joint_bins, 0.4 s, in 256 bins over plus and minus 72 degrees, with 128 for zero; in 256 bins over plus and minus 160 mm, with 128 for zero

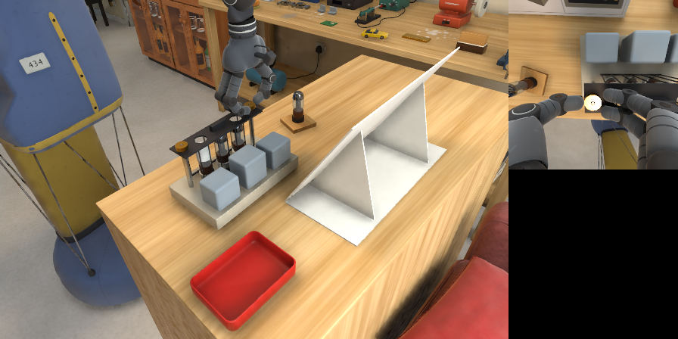R joints 134 -1 -129 94 -47 41 -72, 742 145 153, 0 0 -100, -20 -98 0, 28, tips 0 -26 158, 15 24 160, -15 24 160. Torso joints 505. Camera 1226 -464 593, -48 60 -63, 81 58 -7

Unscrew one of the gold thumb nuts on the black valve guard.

119 133 141 126 109 121 200 44 128 128 128 128 128 128 128 128 128 128
